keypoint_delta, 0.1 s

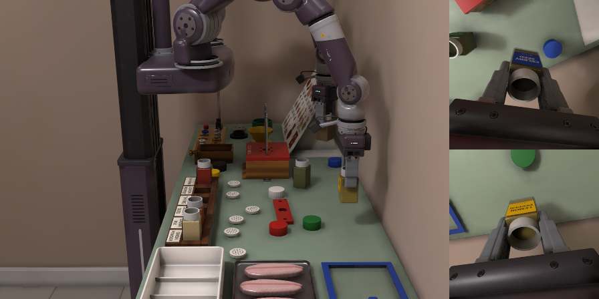R 294 510 1320, -1 100 0, 5 0 100, 43. L 305 478 1743, -1 100 0, 66 0 75, 43. Base. Camera 649, -1 31 95, 100 3 0

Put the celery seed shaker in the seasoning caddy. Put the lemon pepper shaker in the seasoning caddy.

R501500501501499511500499491 L501500501494501494507501508 B492493500
